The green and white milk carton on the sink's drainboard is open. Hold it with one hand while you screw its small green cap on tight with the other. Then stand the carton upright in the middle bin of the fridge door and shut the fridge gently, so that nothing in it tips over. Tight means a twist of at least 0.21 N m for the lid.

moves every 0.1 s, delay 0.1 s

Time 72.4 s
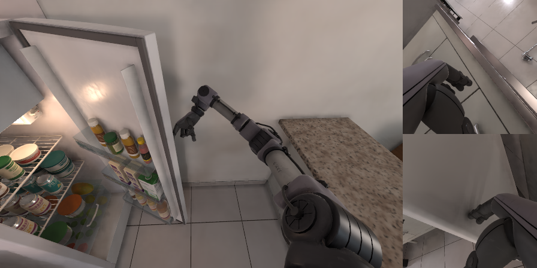C544 R476625367497543410412542523096t515487623i526604625m505606625r489540566l473538559e556608348 L368686182403511522522502598096t515510623i526398626m505396625r484396622l461400605e491660164

R476501460492494501500
R475502461493494502500
R473502462492495502500
R471502462492497502500
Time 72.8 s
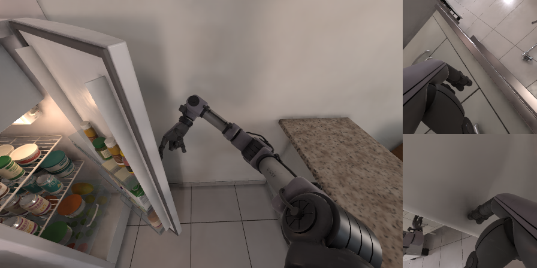C544 R464625348507532405410543508096t515488623i526602626m505606625r489540566l473538559e546619343 L368686181403511522522502598096t515510623i526398626m505396625r484396622l461400605e491660164

R470502462492498503500i501505498
R468503462491499503500
R467503463490501503500
R466503464490502503500i501506498
